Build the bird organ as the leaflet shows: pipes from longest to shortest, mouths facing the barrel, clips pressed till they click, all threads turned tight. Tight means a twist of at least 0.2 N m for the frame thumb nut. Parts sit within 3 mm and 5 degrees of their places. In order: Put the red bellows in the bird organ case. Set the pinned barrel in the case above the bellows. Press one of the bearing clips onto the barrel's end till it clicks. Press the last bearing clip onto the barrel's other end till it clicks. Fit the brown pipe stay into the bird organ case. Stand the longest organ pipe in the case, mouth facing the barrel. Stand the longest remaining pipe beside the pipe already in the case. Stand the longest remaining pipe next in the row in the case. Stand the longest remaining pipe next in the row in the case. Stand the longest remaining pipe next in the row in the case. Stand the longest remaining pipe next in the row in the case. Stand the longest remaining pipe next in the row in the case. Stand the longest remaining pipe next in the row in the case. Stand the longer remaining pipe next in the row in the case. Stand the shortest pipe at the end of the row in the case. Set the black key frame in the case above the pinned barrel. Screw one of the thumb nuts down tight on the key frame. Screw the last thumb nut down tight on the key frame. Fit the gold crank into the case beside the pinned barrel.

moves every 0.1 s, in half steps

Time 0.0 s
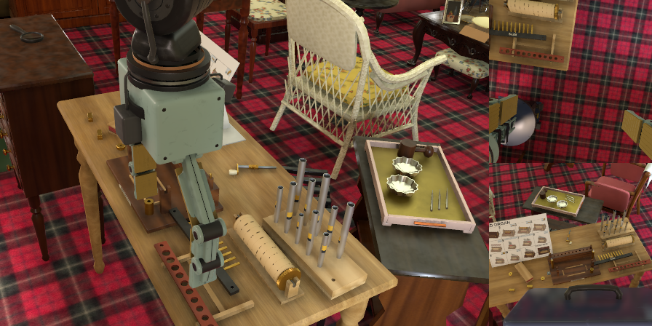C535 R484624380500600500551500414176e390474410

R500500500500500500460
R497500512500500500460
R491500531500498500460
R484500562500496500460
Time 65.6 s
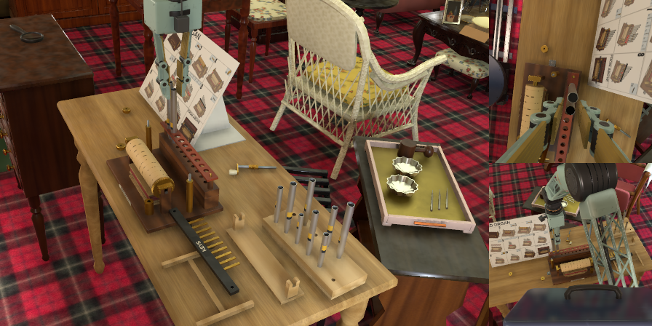C535 R463656556500600499586500551028e396492500

R506414493
R520412481500504500500
R540436463500510500500
R561474447499516502500
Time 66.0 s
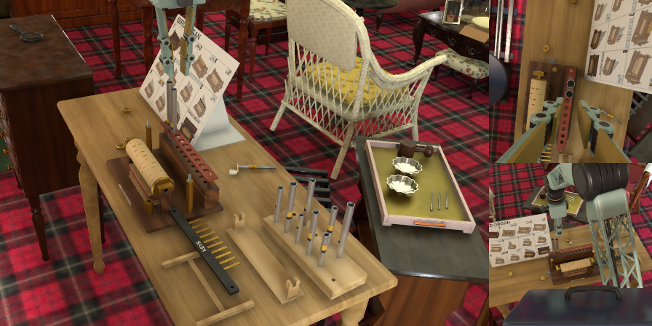C535 R467640552501600500587499548028e392486493

R575504434499518502500
R583518426499520502500
R586524425498520499500
R586522425499520498500
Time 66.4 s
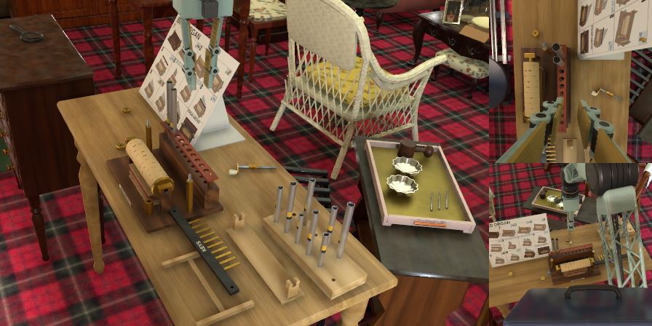C535 R484642538499600500593501536028e402490487

R584522424499520498500
R585522422499520498500
R586522425499520498500
R583522426499520498500
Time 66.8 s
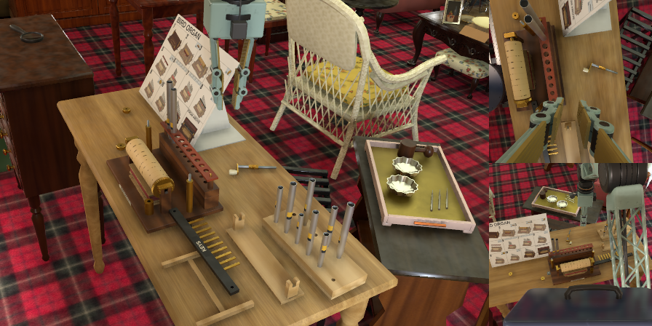C535 R501646522499600501597501522028e414496480

R586522425497520497500
R584522424497520497500
R583522426499520496500
R586524425499520496500
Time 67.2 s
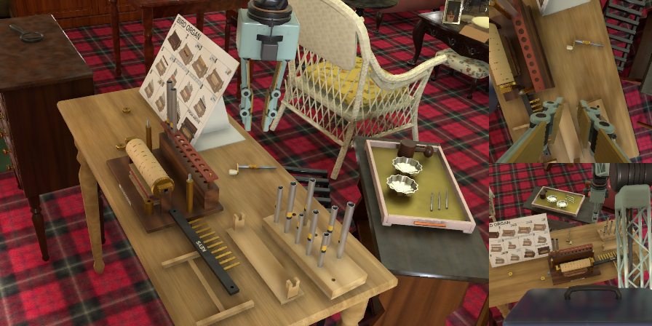C535 R518651507498600500600502508028e426504473

R586522425499520496500
R584522424497520497500
R584522424497520497500
R586522425499520496500
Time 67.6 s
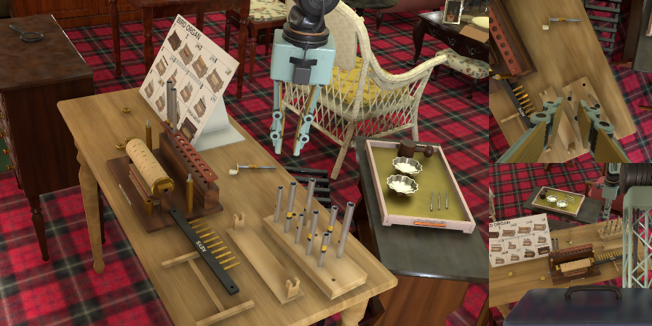C535 R536655491498600500600502493028e437514465

R585522427499520496500
R585522427499520496500
R587524427499520496500
R583522428499518496500
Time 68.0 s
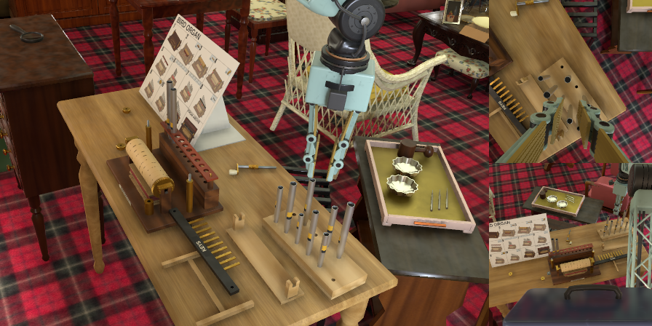C535 R554659476498600500598502479028e449526457

R575520434499516498500
R560518449497514497500
R541512464497510495500
R522504481499506496500
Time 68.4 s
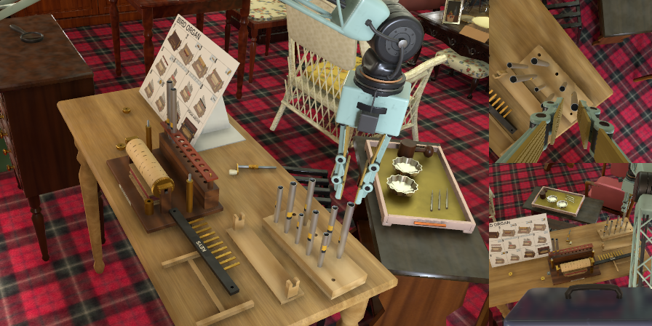C535 R566663464498600500595502469028e457539450

hold
hold
hold
R502500501499500498500
